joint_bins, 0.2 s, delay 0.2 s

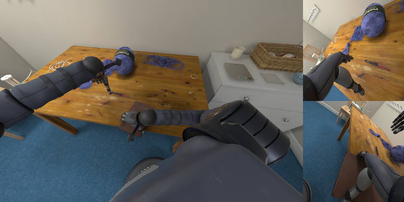R joints 12 37 -49 134 11 -79 38, 374 -92 7, 1 0 -100, 92 40 1, 96, tips 17 -35 108, 20 122 114, 4 122 116, -13 126 109, -28 113 96. L joints 88 5 -92 80 52 -79 79, 606 -71 165, 0 0 -100, -100 0 0, 96, tips 15 12 123, 21 -106 124, 4 -106 125, -13 -107 122, -28 -104 102. Torso joints 632. Head -35 53. Camera 110 -43 585, 49 -35 -80, -58 -81 0

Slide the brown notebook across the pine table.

128 128 128 128 128 128 128 255 126 128 128 128 128 128 128 128 128 128 128 128 128 128 128 128 128 128 128 128 128 128 255 128 128 128 128 128 128 128 128 128 128 128 128 128 128 128 128 128 128
